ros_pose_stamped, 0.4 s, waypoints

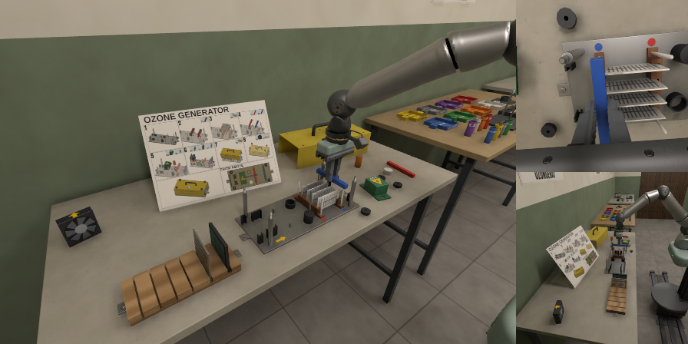R 600 145 92, -1 0 -100, 0 100 0, 13. Base. Camera 136 697 511, 74 -45 -51, -53 -85 -1
pose: {position: {x: 0.5997, y: 0.1445, z: 0.0919}, orientation: {x: -0.001, y: -1.000, z: 0.001, w: 0.003}}
gripper: {position: 0.0130}
base: {forward: 0.0000, left: 0.0000, turn_left: 0.000}

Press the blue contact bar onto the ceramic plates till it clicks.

pose: {position: {x: 0.5999, y: 0.1446, z: 0.0816}, orientation: {x: -0.001, y: -1.000, z: 0.001, w: 0.003}}
gripper: {position: 0.0000}
base: {forward: 0.0000, left: 0.0002, turn_left: 0.000}
